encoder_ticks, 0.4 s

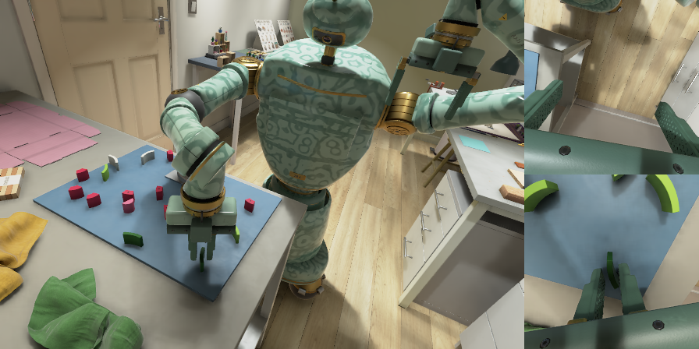R joints 104 10 -73 56 -147 123 154, 680 -88 803, 0 0 -100, -46 89 0, 18. L joints 151 53 -72 121 -104 154 -161, 344 226 1077, 0 0 -100, 0 100 0, 110. Torso joints 126. Base. Camera 977 78 1218, -81 -21 -55, -34 93 15
3229,2160,1217,2690,375,3450,3805,18,3765,2652,1225,3423,866,3798,216,110,126,0,0,2048

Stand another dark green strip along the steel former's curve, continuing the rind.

3225,2160,1218,2688,374,3445,3806,18,3764,2652,1225,3423,866,3798,217,110,126,0,0,2048
